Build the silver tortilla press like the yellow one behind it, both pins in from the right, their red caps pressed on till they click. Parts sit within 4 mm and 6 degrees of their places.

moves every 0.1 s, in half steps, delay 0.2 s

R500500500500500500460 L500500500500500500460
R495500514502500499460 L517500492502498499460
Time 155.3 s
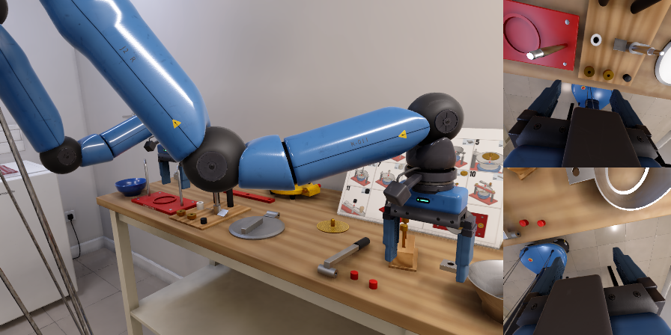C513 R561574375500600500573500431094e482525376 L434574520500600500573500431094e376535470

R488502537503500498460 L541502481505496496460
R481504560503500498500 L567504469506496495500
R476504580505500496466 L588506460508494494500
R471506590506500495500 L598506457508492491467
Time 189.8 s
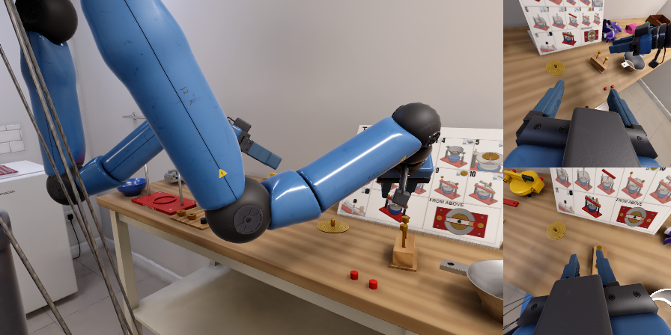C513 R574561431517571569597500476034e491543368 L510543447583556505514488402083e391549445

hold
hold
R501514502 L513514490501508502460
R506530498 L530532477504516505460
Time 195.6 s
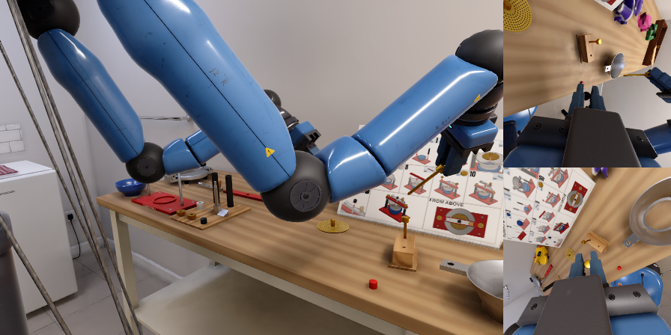C513 R587542409514581557515555418014e510534365 L540554447557572460545432442015e434540453

R500500500
B500502500
B500507501
B500514502
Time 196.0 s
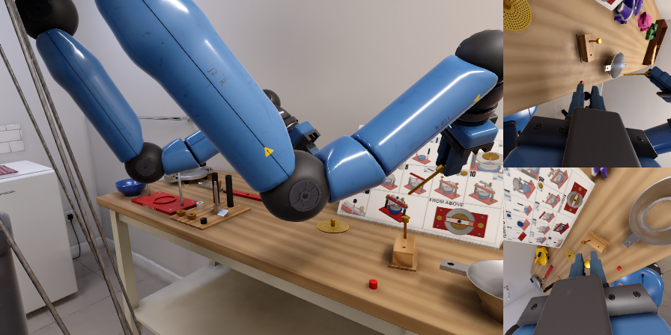C513 R587542409514581557515555418014e509534365 L539554447557572460545432442015e433540453

B500520502
B500525502
B500530503
B501535504
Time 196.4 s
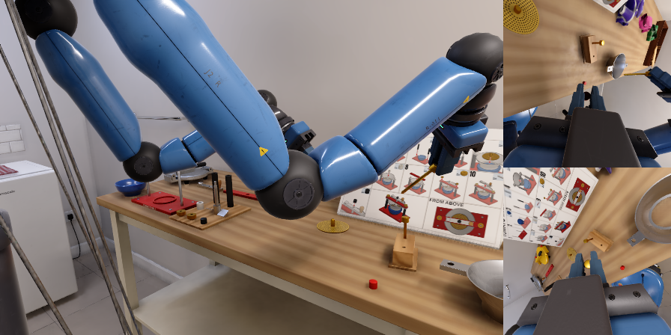C513 R583542415514581557516556418014e505534372 L535554452557572460546432442015e428540460

L498500501 B501539504
B500543505
B500547505
B500552506
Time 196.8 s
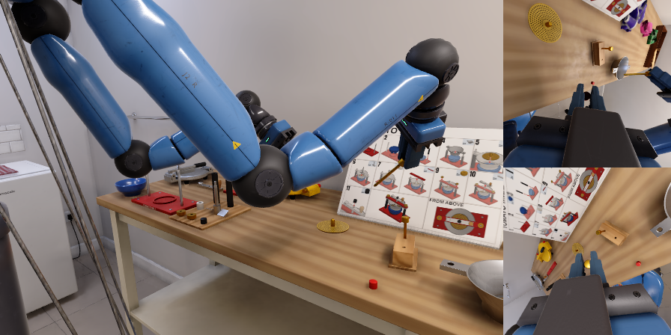C513 R573542430513581557517555418014e495534387 L525554467557572461546432443015e417540474

B500556506
B500559507
B501561507
B501563507
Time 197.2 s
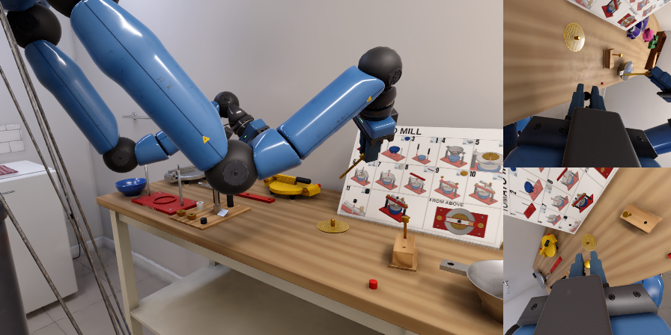C513 R558542453512581558518555419014e480534409 L509554489558572462547432444015e401540494

B500565507
B500568507
B500569507
B500569507
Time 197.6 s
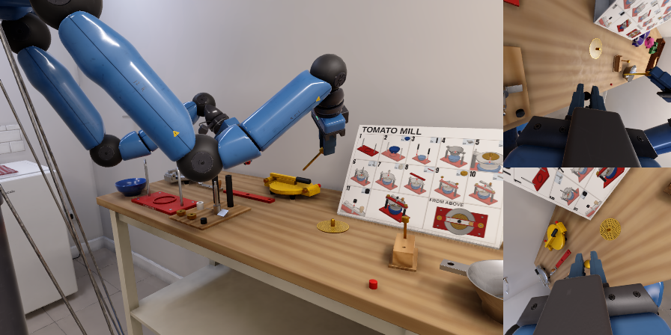C513 R540543479511581558520555419014e462534434 L490554514559572463548432445015e381540518

B500570508
B500570508
B500569508
B501568507
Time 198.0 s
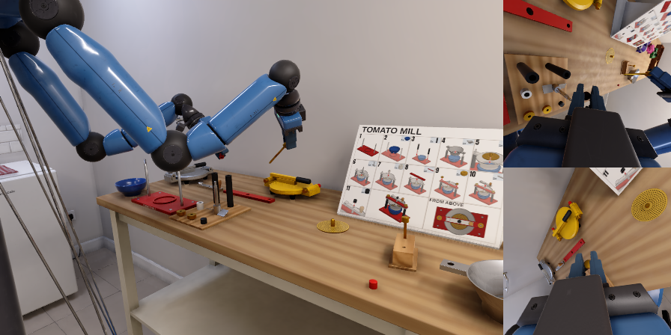C513 R518542508510581558522555420014e442534461 L468554541560572465550432446015e359540542

B501566507
B500564507
B500562507
B500560506
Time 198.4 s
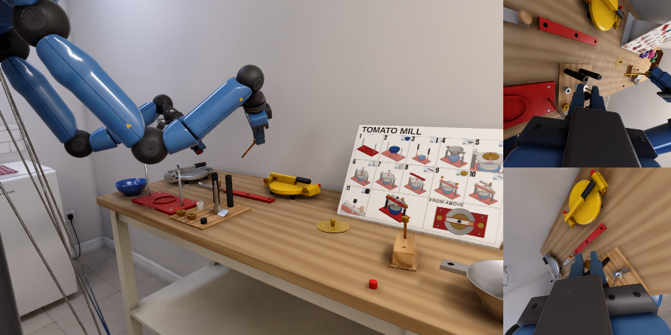C513 R495542538508581558524555420014e423534485 L444554570561572466551432447015e338540565

B500557506
B500553506
B500549506
R502500499 B500545505
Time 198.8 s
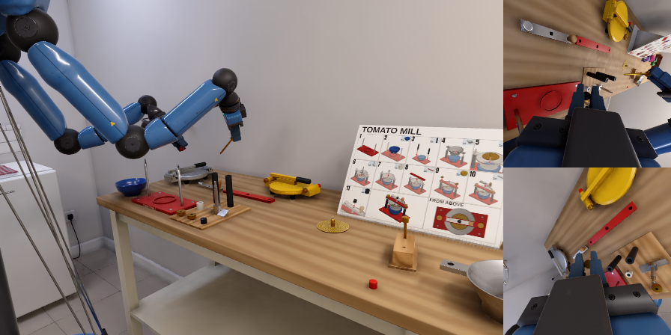C513 R479542558507581558525555421014e406534506 L427554589561572467552432448015e319540584

B501541504
B501537504
B500532504
B500526503
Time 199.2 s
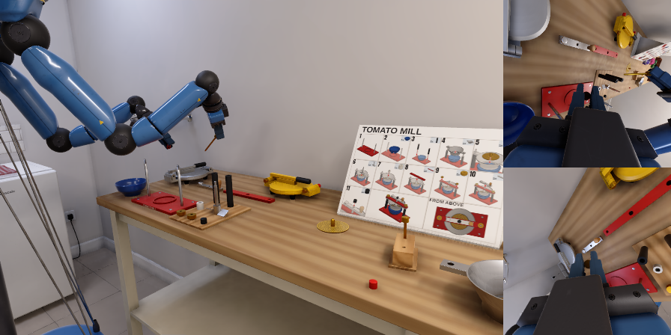C513 R465542575506581559527555421014e393534521 L412554605562572468553432449015e306540598

B500521502
B500516502
B500510501
B500504500
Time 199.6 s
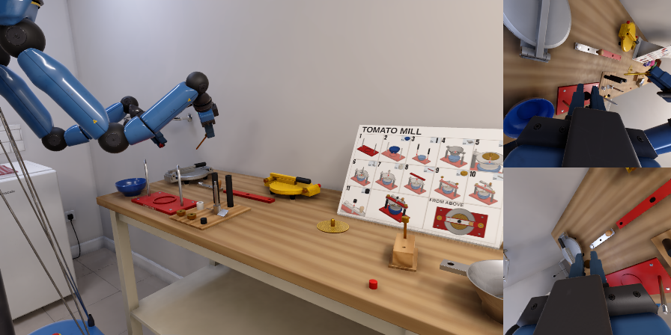C513 R457542584506581558527555421014e386534529 L404554615562572469553432449015e298540605

hold
hold
hold
hold
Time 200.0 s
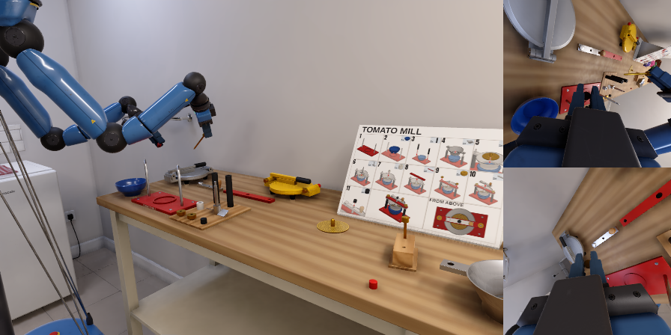C513 R456542585506581559527555421014e386534530 L403554615562572469553432449015e297540606

hold
hold
hold
hold
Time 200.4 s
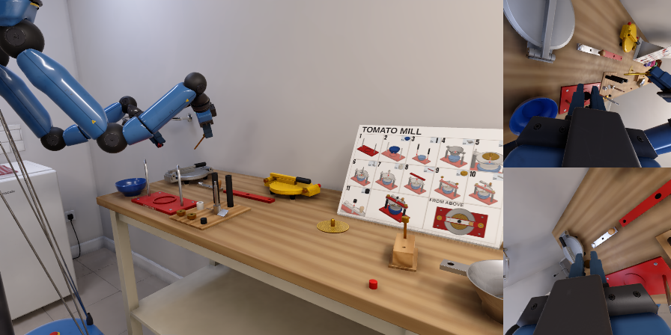C513 R456542585506581559527555421014e386534530 L403554615562572469553432449015e297540606

R491512505499508511500 L496510511491490505500
R479528512496516524500 L491520525479480509500
R469540519491522535500 L485528537470470513500
R462546522490528543500 L482534545463464518500
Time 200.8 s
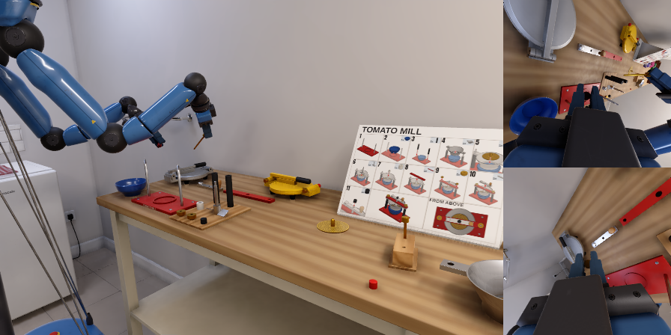C513 R454544586503582558520556420014e385534531 L402555617562572468557431456015e296541607

R460550523490530546500 L482538549461462518500
R462550522490530546500 L484538548461460518500
R462550522490530546500 L484538545461460518500
R460550523490530546500 L484538545462462517500
